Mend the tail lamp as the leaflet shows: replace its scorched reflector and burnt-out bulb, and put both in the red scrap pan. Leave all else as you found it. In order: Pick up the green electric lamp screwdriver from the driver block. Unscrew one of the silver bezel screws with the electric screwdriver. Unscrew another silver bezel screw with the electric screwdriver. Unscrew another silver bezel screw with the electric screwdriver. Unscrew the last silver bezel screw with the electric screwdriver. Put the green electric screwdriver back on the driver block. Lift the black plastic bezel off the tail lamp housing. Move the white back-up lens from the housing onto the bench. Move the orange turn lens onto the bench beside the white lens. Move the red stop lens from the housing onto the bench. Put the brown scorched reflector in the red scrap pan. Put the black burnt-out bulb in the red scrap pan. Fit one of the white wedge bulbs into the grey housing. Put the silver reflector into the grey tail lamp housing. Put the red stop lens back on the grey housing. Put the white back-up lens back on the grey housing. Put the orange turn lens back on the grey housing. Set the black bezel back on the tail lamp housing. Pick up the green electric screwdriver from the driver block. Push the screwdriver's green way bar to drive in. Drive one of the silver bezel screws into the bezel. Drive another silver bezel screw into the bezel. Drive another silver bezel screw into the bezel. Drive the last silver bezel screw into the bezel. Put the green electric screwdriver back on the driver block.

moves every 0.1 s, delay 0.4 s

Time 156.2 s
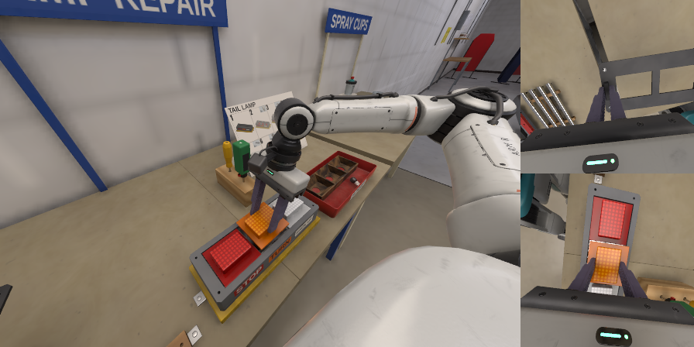C538 R501595322481598493432492573055e589528326 L340571218500600500585500553011e380533162

R499502496497500499500e497495501
R500503499494500499500e495501502
R501505501493500499500
R501506502494500500500
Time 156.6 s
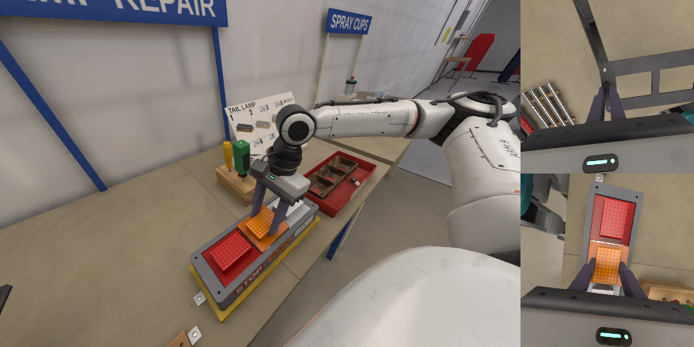C538 R501597321480598492431492572055e590530326 L340571218500600500585500553011e380533162

hold
hold
hold
R500501500500500500517
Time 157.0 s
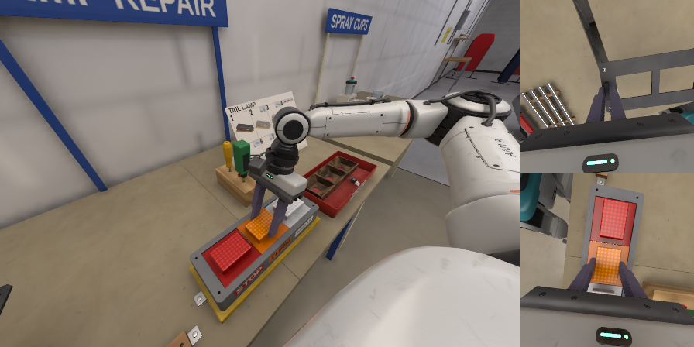C538 R501599320481597486432498573055e589530326 L340571218500600500585500553011e380533162

hold
hold
hold
hold
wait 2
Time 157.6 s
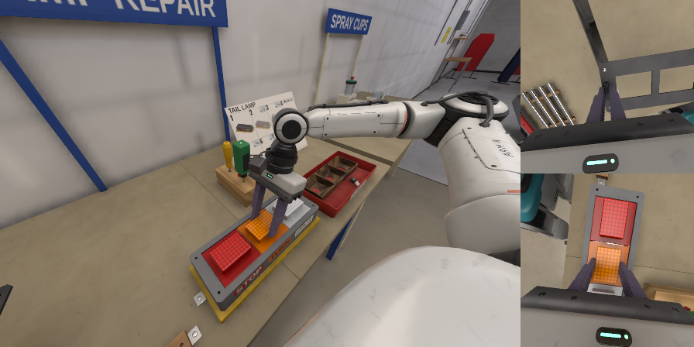C538 R501599321482597483431500573055e588530326 L340572218500600500585500553011e380533162

hold
R502488502 L512501507
R504477504500501500500 L525502514500499500500
R503477506499507500500 L536503520500498499500
R499480507499513501500 L542504524501498498500
R496482509499517501500 L545505526
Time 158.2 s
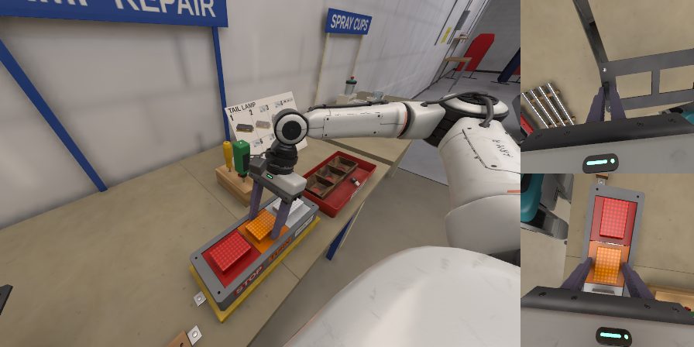C538 R501600321482597483431500573072e588530326 L340571218500600500585500553011e380533162

R495483512499518501506e502493497 L546505526501499498500e497495508
R495484514499518502500e502493497 L547505526501498498500e497493510
R494485516499518502500 L547505526501498499500e496493515
R494486517499518501500 L547505526500498499500e495492519
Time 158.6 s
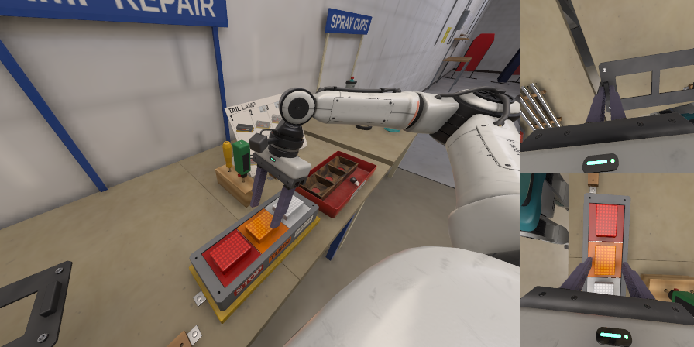C538 R501589324478596485442500581072e591528325 L357573228500600500583500555011e380534162

R494487518500518501500 L546505527501498498500
R494487518500518502500 L545505527
R494487518500518502500 L546505526501499498500
R494488519500518502500 L546505527501498499500
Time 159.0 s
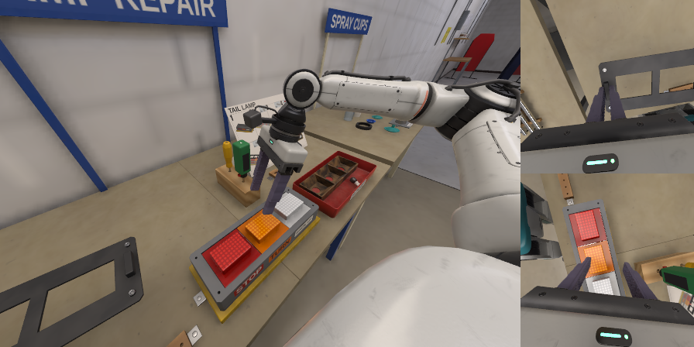C538 R499582330473596490467500594078e591526324 L377576239499600500582501558011e379531166

R494488519500518502500 L546505527501498499500e499486537
R494488519500518502500 L546505527501498498500
R494489520501518502500 L546505526
R494489520501518501500 L546506526501499498500
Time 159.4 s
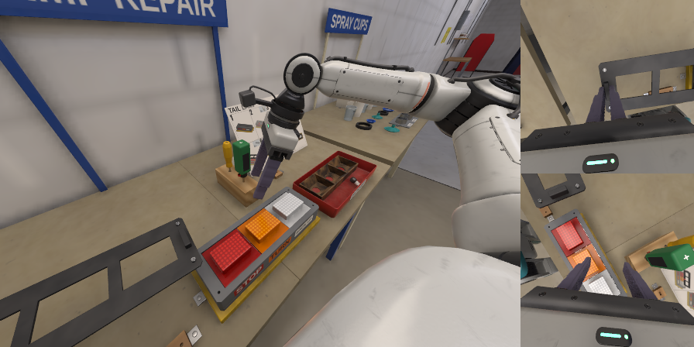C538 R496576338469595498494500600078e590524324 L397578251500600500580500560011e377528178

R495489520500518501500e493490501 L546506527501498499500
R495490520501518502500e493490500 L545505527501498499500
R495490520501518502500e492491501 L545505527e518490547
R495489520501518502500 L545506527501499498500e521491546
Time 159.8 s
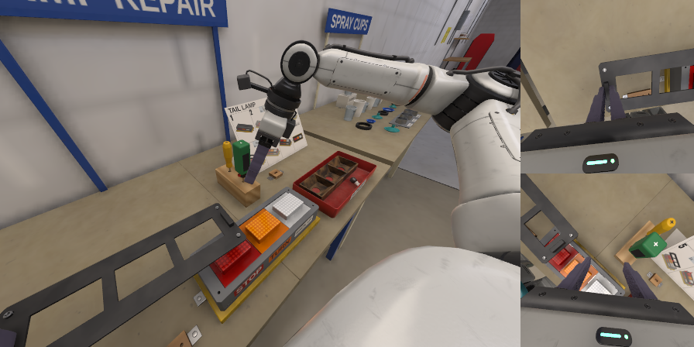C538 R494571347467594507522500598078e588522325 L417581262500600500578499563011e377522196

R495490520501518502500 L545506526501498498500
R495491519501518501500 L545507526501498499500
R495491518501517501500 L545508527501498499500
R496492516502513501500 L544508526
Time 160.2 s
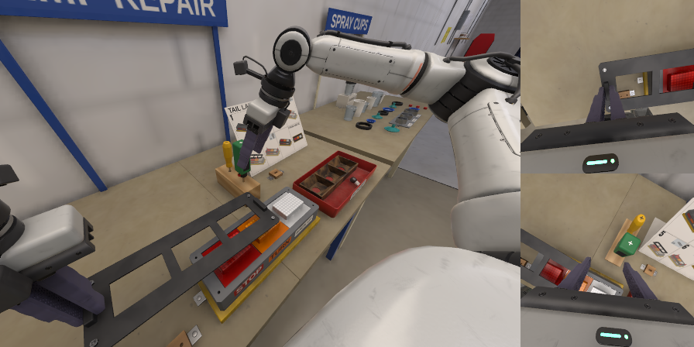C538 R492567356468593517548500588078e585518325 L437583273500600500576500565011e383518217

R498495512501510501500 L541508524502499499500e531499532
R499497506 L534509519502498499500
L524509514
R499499500501500500500 L512505508
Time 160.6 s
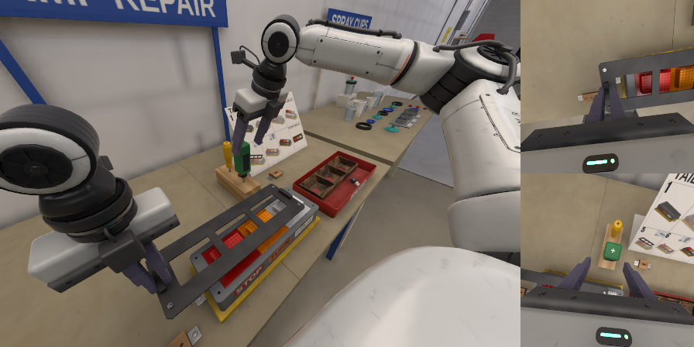C538 R489563364472592526569500572078e580514326 L457587284501600500574500567011e395516237

hold
R500500499500500500500
hold
hold
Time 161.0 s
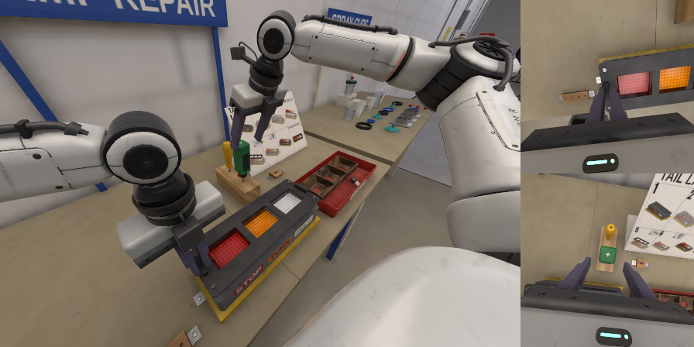C538 R489562366474592528574500567078e578513327 L470591292501600501573499569011e407516249

hold
hold
hold
hold
R497511503500501500500 L501504499505500503500
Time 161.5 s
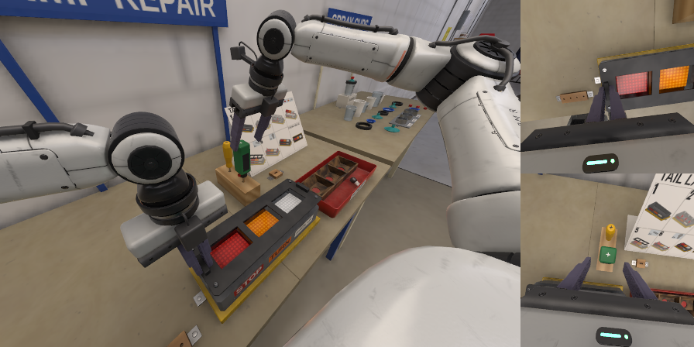C538 R489561366474592529574500567078e578513327 L471591292501600501573498569011e408517250

R495521505 L501507499508500506500
R493527507 L501508499506500504500
R492529509e493507505 L501507500502500501500
R491530510e492507505 L499504501
R491529509e492507505 L498501502
R493525508 L498501502498500498500
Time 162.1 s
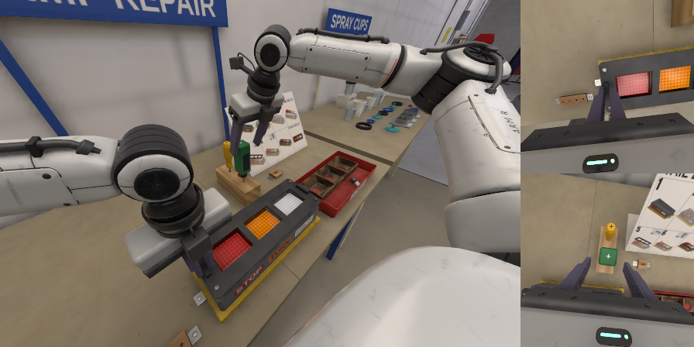C538 R488567368474592529575500567078e577515328 L471593292495600508573498569011e409515250

R495520506500500500460 L500501501496500496500
R497511504500500500460 L501501500496500497500
R499503501500500500460 L501500499498500499500
hold
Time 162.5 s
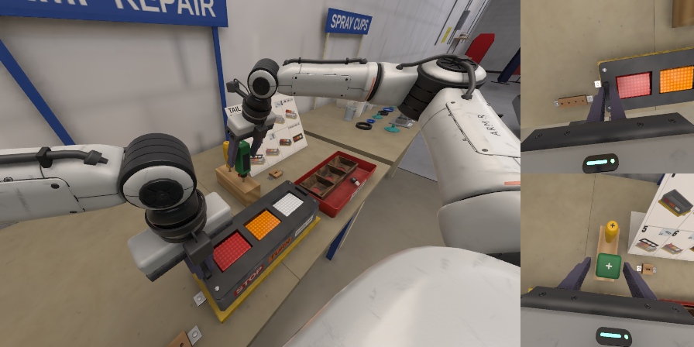C538 R484581372474592529575500567078e574518330 L470595292495600508573498569011e409516250

R500500499500500500476
R500500500
hold
L500499500500500499500
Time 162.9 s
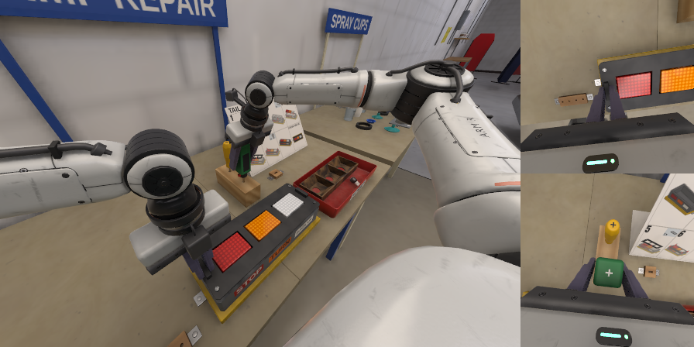C538 R483585373474592529575500567046e572520331 L470595292498600503573500569011e409518251

hold
hold
L501500500
hold
hold
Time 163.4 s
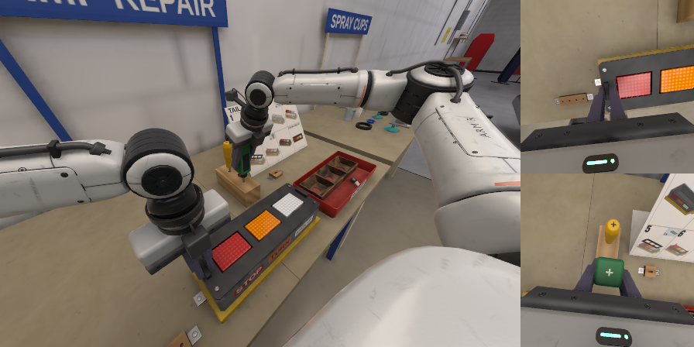C538 R483585373474592529575500567042e572520331 L470595292498600502573500569011e409518251

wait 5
L499500500
hold
L500501501
hold
hold
L500500500
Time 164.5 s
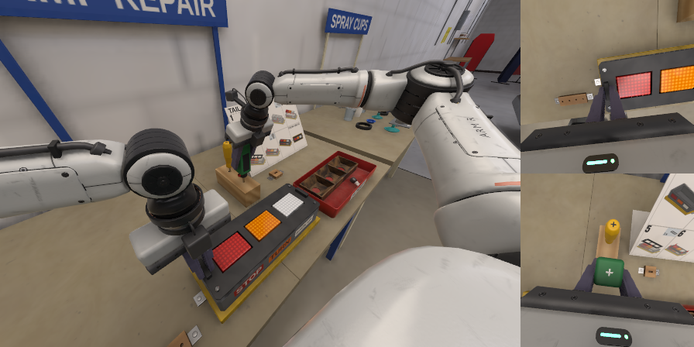C538 R483585373474592529575500567042e572520331 L471595292498600502573500569011e409518251

hold
hold
hold
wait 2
L500500500
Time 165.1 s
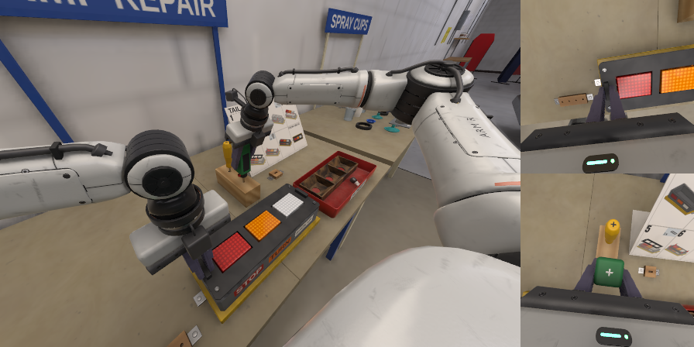C538 R483585373474592529575500567042e572520331 L470596292498600502573500569011e409518251

L500501501
L500502501
L500503501
L500503500
L500502500
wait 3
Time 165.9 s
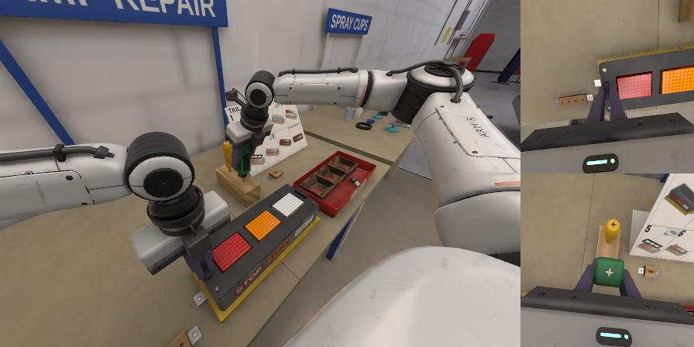C538 R483585373474592529575500567042e572520331 L470597292498600502573500569011e409519251

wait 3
L501500500
L501500499
L501501499
L500501500
hold
hold
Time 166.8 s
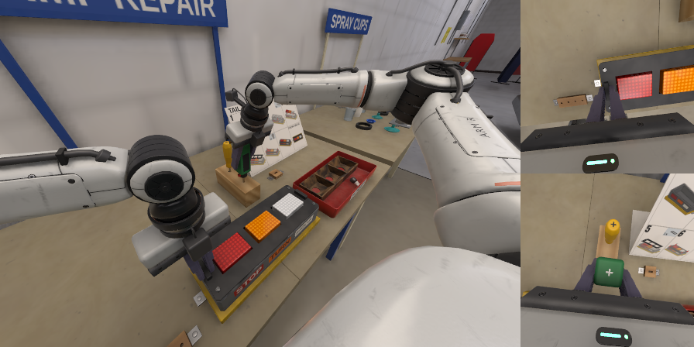C538 R483585373474592529575500567042e572520331 L470597292498600502573500569011e408519251

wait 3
L500501500500499501500
hold
L499502500
L499502500
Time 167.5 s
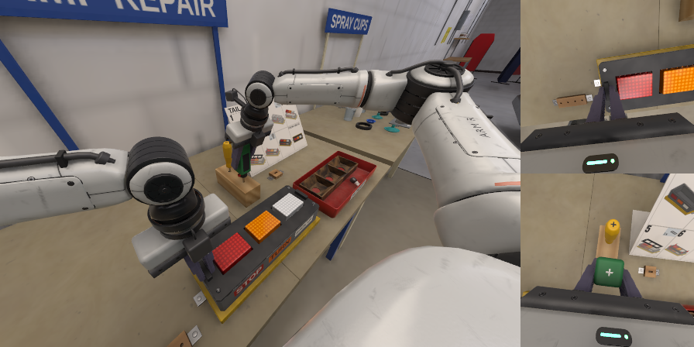C538 R483585373474592529575500567042e572520331 L470598292499600503573499568011e408519251

L499501500
L500502499
L500503499499500499500
L500503500
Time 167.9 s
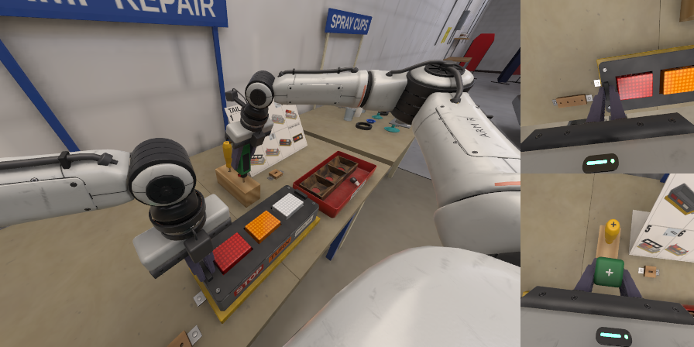C538 R483585373474592529575500567042e572520331 L471598292498600503572499569011e408520251

L500502500499500499500
hold
hold
L500502500501500499510
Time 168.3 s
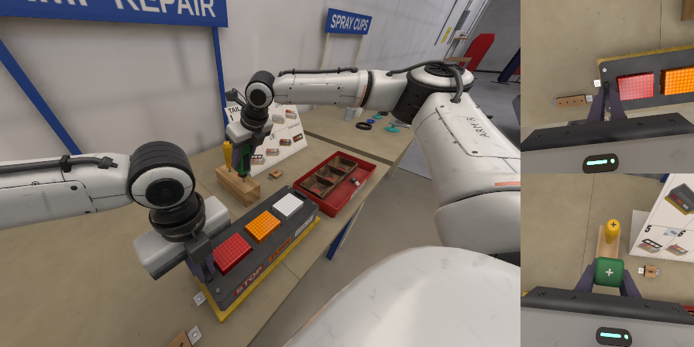C538 R483585373474592529575500567042e572520331 L470599292499600502572499569011e408520251

hold
L500502500500500500500
hold
hold
hold
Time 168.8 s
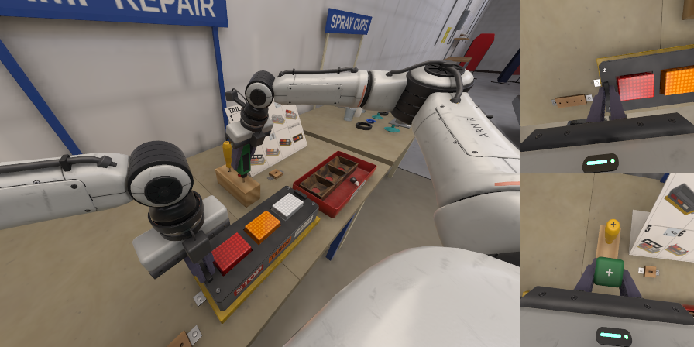C538 R483585373474592529575500567042e572520331 L470599292500600501572499569011e407521251

hold
hold
R500489500 L500488500
R500478500 L500477500501501500500e502485496
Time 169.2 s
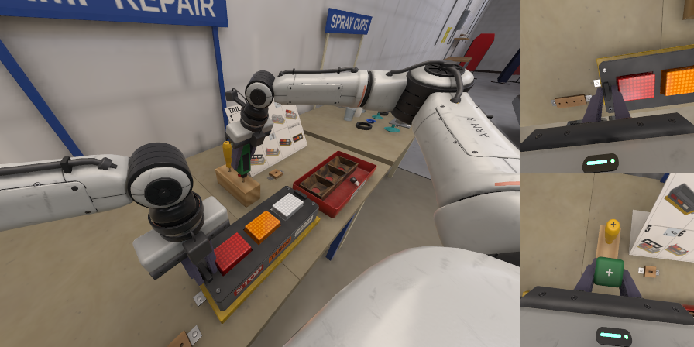C538 R483585373474592529575500567042e572520331 L470600292500600501572499569021e407521251

R500470500 L501477503504505503500
R500467500 L502483505508510507500
R500466500 L503486508510513509500
R500467499501499500500e498488496 L504486510511513508500
R500476496501493500500e502492496 L505485511511513507500
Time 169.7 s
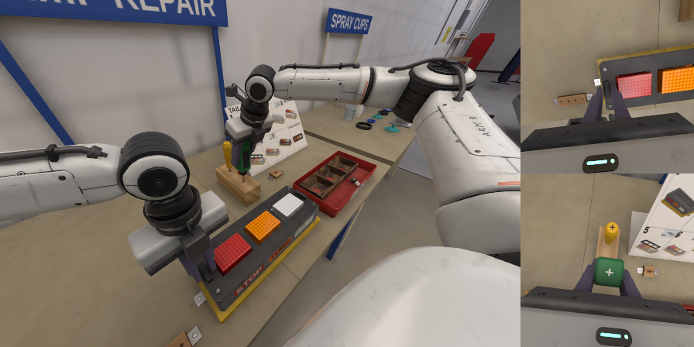C538 R483581373474592528575500567042e572519330 L470595292500600502573498569021e408518250

R500486491500486500500e506498497 L506485512512513507540
R501492489500482500500e509502498 L507486513512513507540
R501494487500481500500 L507486512512514506540
R501495485500481500500 L507485511513514505540
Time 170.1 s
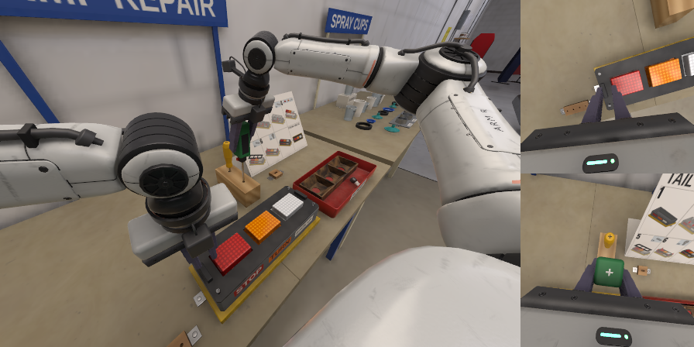C538 R483566373474592529574500567042e571514329 L471588295491598517584499555021e412511250

R502496485499481500500 L507485512513513504540
R502496485499482500500 L509485512513513503531
R502496485500482500500 L509485512513513503500
R502497484500481499500 L509485512514513502500
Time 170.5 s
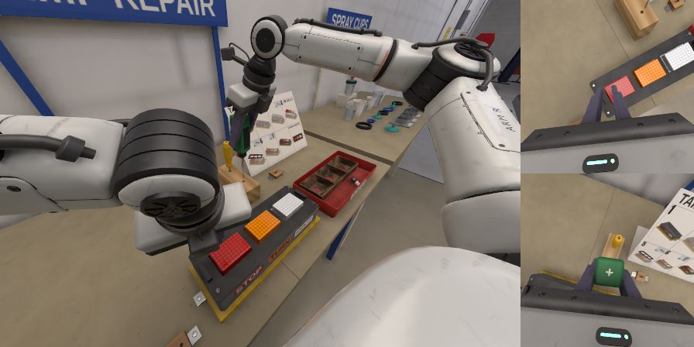C538 R483562369469592523558500581042e574514328 L474582300486593534592499539022e415506249

R502497484500481499500 L509485512514513501500
R502497485500481500500e503500499 L509485511514513501500
R503497485500481500500 L510485511514513501500
R504496485500481500500 L511485511513513500500
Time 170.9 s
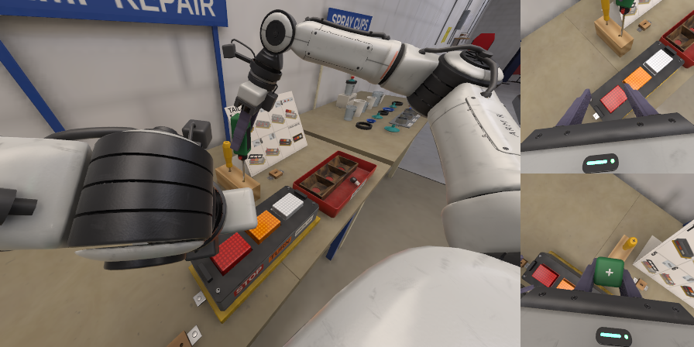C538 R484560362463592511529500596042e577516328 L478575306491582556599500516084e414503246

R503497485500482500500 L510485511513513498500e485506491
R503498485500482500500 L510485510513513497500
R503497485500481499500 L510485509513513498500
R503497485500481499500 L509487507511511498500
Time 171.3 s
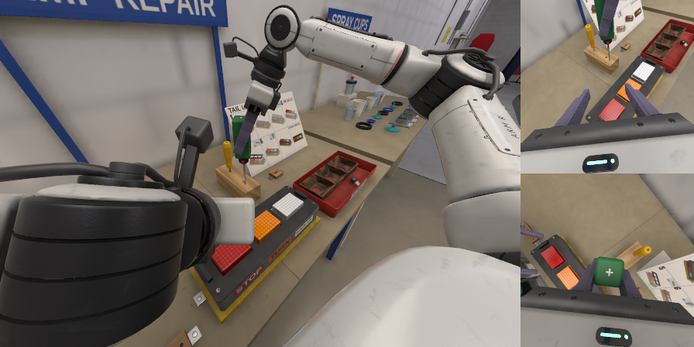C538 R484560356462592502504500600042e578517328 L482569310501570572600500499084e410503244

R503498484500481500500 L507491505508508498500
R504498485500481500500e497499501 L504495503
R504498485500481500500e496497501
R504498485500482500500
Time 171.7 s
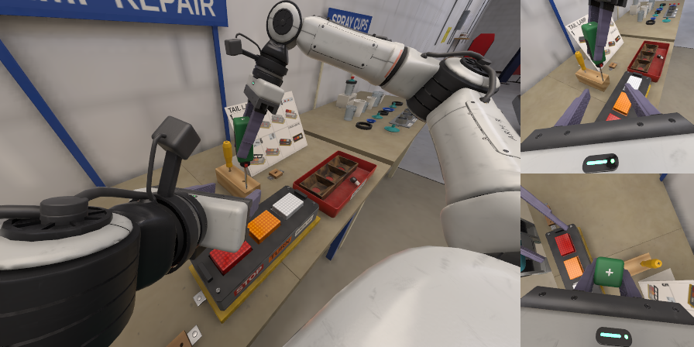C538 R486558348464593489472500596042e577518329 L487561316520552583597500476084e403506240

R504498485500482500500
R504497485500481499500
R504497485500481499500
R504498485500481500500
